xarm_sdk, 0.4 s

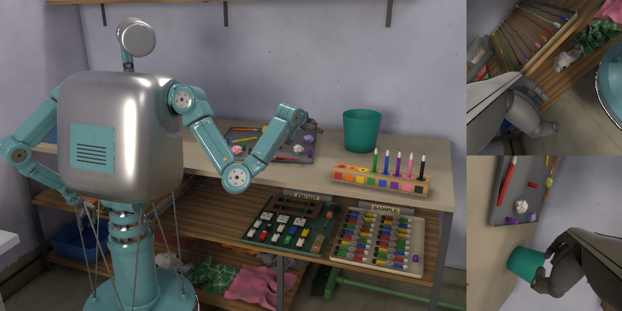R 414 -614 915, 52 -71 -48, 81 58 1, 11, tips 18 29 106, 17 65 108, 7 44 74. L 111 323 478, -26 0 -97, -97 0 26, 46, tips 15 -16 124, 21 -77 125, 4 -77 125. Base. Camera -1123 -945 1456, 84 38 -38, 40 -92 -4
right.set_servo_cartesian([413.8, -613.6, 915.0, 179.1, 61.5, 124.9])
right.set_gripper_position(97)
right.move_thumb(17.8, 28.6, 106.2)
right.move_index(17.4, 65.3, 107.7)
right.move_middle(6.6, 43.8, 74.0)
left.set_servo_cartesian([110.7, 322.8, 478.4, 165.2, -0.1, -90.2])
left.set_gripper_position(410)
left.move_thumb(15.1, -16.0, 124.3)
left.move_index(21.1, -77.4, 125.4)
left.move_middle(4.3, -77.4, 125.0)
base.move(0.0, 0.0, 0.0)

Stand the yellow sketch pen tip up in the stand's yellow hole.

right.set_servo_cartesian([453.7, -525.8, 900.0, 179.2, 44.9, 129.3])
right.set_gripper_position(98)
right.move_thumb(17.7, 28.4, 106.3)
right.move_index(17.2, 65.4, 107.7)
right.move_middle(6.6, 43.2, 73.5)
left.set_servo_cartesian([110.4, 323.1, 478.8, 165.2, -0.1, -90.2])
left.set_gripper_position(411)
left.move_thumb(15.3, -16.2, 124.4)
left.move_index(21.0, -77.6, 125.4)
left.move_middle(4.3, -77.3, 125.1)
base.move(0.0, -0.2, 0.0)
